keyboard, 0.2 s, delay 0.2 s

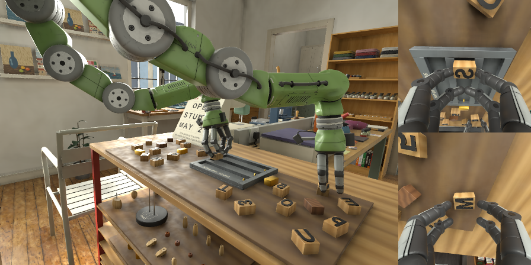R 364 243 554, 14 99 -10, 54 1 84, 46, tips 18 -31 147, 18 31 147, -18 31 147, -18 -31 147. L 84 227 761, 21 95 -23, 74 0 68, 34, tips 18 24 147, 18 -26 147, -18 -7 141, -18 7 141. Base. Camera 285, 1 20 98, 100 -3 0

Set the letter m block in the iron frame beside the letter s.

R> f2 L> a1 f3 w1 x14
